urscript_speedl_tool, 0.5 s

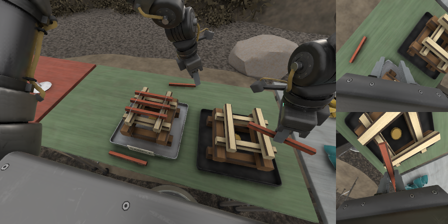R 306 316 164, 22 97 -14, 54 0 84, 15. L 111 330 426, 37 93 8, 22 0 -98, 40. Base. Camera 521, 0 79 61, 100 0 0

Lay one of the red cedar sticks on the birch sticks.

speedl(in_tool([0.094, 0.005, 0.032, -0.17, 0.00, -0.60]), a=5) # right
rq_move(238) # right
speedl(in_tool([-0.045, -0.085, 0.015, -0.23, 0.18, 0.47]), a=5) # left
rq_move(162) # left
set_base([0.000, 0.000, 0.000])
